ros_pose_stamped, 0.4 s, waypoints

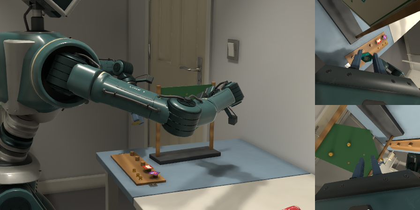R 519 -79 188, -11 90 -43, -62 -40 -68, 21. L 386 67 144, 2 -62 -79, -69 -57 44, 32. Base. Camera -292 -1390 522, 45 87 -20, 89 -46 1
right_pose: {position: {x: 0.5186, y: -0.0786, z: 0.1876}, orientation: {x: -0.807, y: 0.250, z: 0.218, w: 0.488}}
right_gripper: {position: 0.0207}
left_pose: {position: {x: 0.3856, y: 0.0668, z: 0.1439}, orientation: {x: 0.877, y: -0.352, z: 0.129, w: 0.301}}
left_gripper: {position: 0.0316}
base: {forward: 0.0000, left: 0.0000, turn_left: 0.000}

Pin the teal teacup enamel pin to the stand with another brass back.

right_pose: {position: {x: 0.4283, y: -0.0827, z: 0.1401}, orientation: {x: -0.921, y: 0.184, z: 0.141, w: 0.313}}
left_pose: {position: {x: 0.4366, y: 0.1098, z: 0.1639}, orientation: {x: 0.754, y: -0.430, z: 0.253, w: 0.428}}
left_gripper: {position: 0.0002}
base: {forward: -0.0001, left: 0.0001, turn_left: 0.000}
